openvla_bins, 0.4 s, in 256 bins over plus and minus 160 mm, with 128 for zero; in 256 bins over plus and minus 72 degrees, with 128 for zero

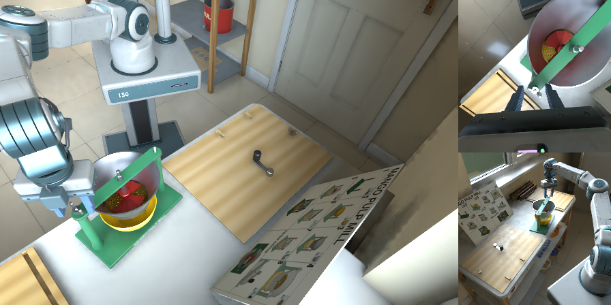R -298 109 572, -9 64 76, 98 -8 18, 44. Base. Camera 724, 9 -64 -76

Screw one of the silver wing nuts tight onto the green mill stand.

128 128 127 128 128 128 0 128 128 128
